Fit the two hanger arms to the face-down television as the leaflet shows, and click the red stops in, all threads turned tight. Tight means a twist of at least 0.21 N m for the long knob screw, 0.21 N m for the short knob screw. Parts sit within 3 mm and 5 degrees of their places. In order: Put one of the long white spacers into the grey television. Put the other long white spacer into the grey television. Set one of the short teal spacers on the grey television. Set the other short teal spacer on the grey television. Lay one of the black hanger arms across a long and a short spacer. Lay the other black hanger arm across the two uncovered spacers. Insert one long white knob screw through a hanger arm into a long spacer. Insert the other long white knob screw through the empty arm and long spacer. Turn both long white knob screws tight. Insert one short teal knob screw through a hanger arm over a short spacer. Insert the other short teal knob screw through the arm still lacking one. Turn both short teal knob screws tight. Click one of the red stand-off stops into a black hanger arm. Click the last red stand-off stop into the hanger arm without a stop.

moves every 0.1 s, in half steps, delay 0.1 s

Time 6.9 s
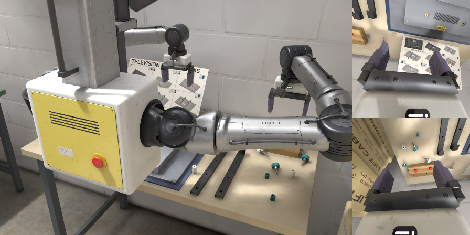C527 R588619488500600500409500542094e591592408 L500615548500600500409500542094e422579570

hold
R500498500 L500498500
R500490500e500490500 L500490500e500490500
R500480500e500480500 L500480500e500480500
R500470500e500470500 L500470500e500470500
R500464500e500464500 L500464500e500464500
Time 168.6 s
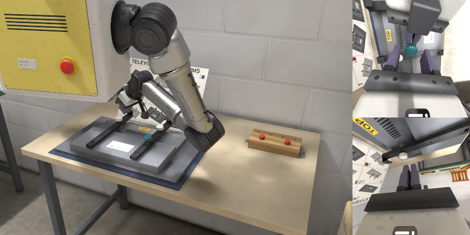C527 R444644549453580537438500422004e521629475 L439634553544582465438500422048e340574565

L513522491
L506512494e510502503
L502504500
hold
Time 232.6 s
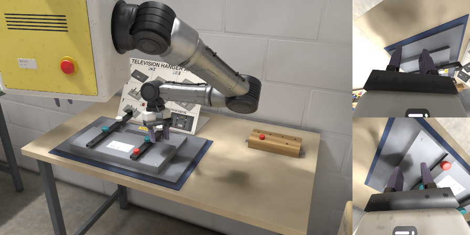C527 R486656509511596473407500463042e551602487 L376647573501600500585500553041e309558551

R602500532
R602500532
R600500532
R602500532
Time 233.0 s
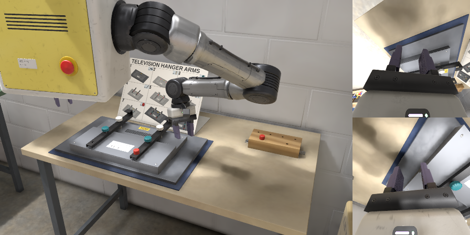C527 R511656517511596472407500463042e565588478 L376647573501600500585500553041e309558551

R602500530
R602500532e523460484
R600500532
R602500532
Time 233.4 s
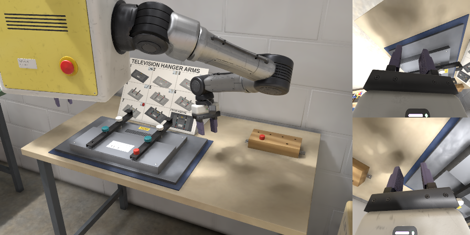C527 R534656524511596472407500463042e570580474 L376647573501600500585500553041e309558551

R602500530
R602500530
R602500532
R600500532
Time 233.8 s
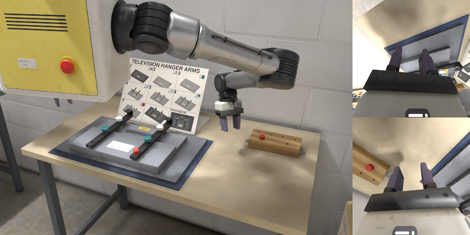C527 R556656530510596472407500463042e572576472 L376647573501600500585500553041e310558551

R600502532
R600504532
R594516531
R584528527
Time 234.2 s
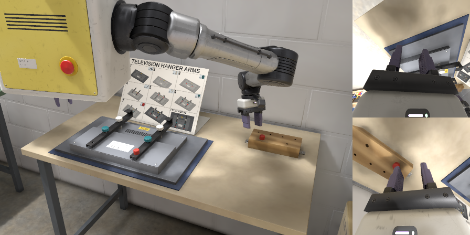C527 R579658537510596472407500464042e571577477 L376647573501600500585500553041e310558551

R555538518500498498500
R525538508
R506526502
hold
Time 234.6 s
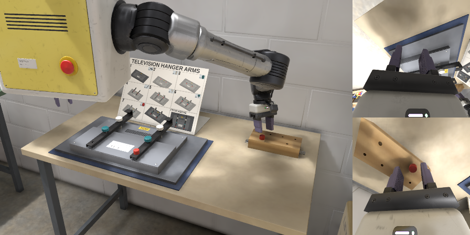C527 R586665539511595472407500463042e567581482 L376647573501600500585500553041e310558551

hold
hold
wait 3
R498500502
hold
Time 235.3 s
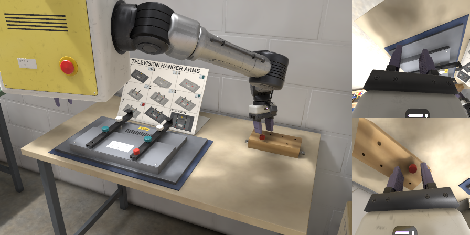C527 R586665539511595473407500463042e567581482 L376647573501600500585500553041e310558551

hold
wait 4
R500502500
R500516498e497502508
R498530498
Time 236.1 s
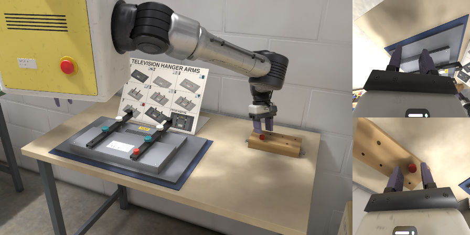C527 R586665539511595473407500463042e567581482 L376647573501600500585500553041e310558551

R498532498
R500528498
R500514500
R500504502
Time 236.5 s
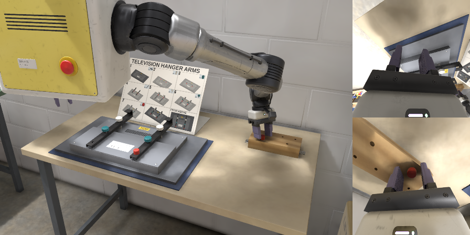C527 R586672539511595472407500463042e565584484 L376647573501600500585500553041e309559551

hold
hold
R500500500500502500460
R500500500500502500460
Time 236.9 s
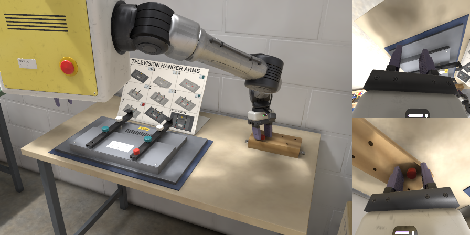C527 R586672539511595472407500463042e565584485 L376647573501600500585500553041e309559551

R500500500500500500460
hold
R500500498500500500464
hold
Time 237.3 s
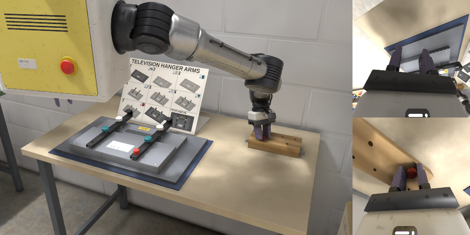C527 R586672539511595472407500463021e565584484 L376647573501600500585500553041e309559551

hold
hold
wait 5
R500486502
R498470502
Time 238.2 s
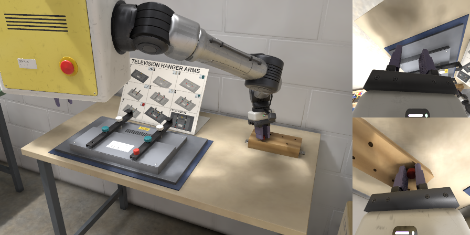C527 R586671539511595473407500463020e565584484 L376647573501600500585500553041e309559551

R490448499
R476434496
R448436494
R420448492
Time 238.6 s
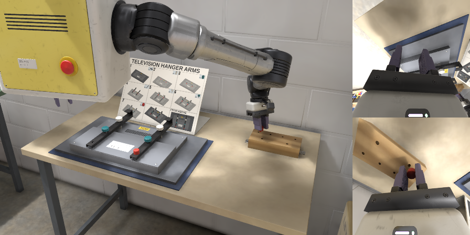C527 R580658539512596473407501463020e570577478 L376647573501600499585500553041e309559551

R400470490
R394490490
R390500490e495508508
R388502489e493508515
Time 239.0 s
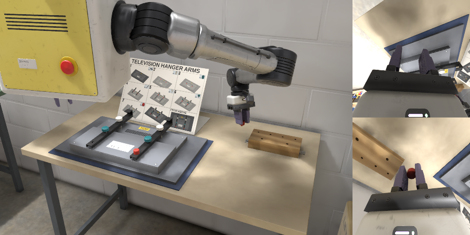C527 R557654537512595473407501463020e571577477 L376647573501600499585500553041e309559551

R390502490e489516517
R392502490
R392502490
R392500490
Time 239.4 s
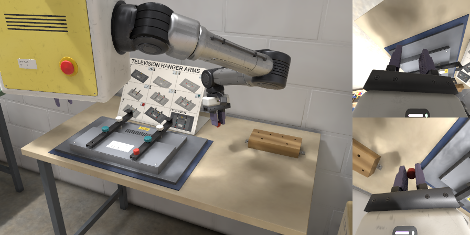C527 R534654535512595473407501463020e567582481 L376647573501600499585500553041e309559551

R392500490
R392500490
R392500490
R392500490
